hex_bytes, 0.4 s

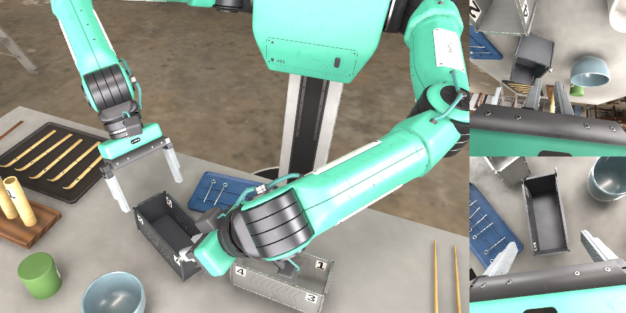R -155 535 531, 32 88 -35, -75 1 -66, 110. L -62 521 387, -56 74 37, -54 0 -84, 22. Camera 646, 1 64 77, 100 -1 0

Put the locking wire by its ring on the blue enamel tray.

7F9808A0C7F97FE81C29E83982B8CA800800800CCC
